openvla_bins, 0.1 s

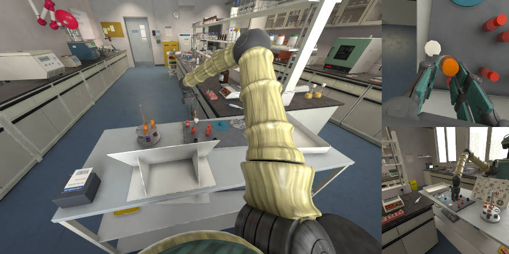R 9 -105 978, 20 80 57, -5 59 -81, 28. Base. Head -37 36. Camera 607, 0 -81 -59

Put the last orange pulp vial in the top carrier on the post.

111 126 121 127 125 126 28 128 128 128 128 128
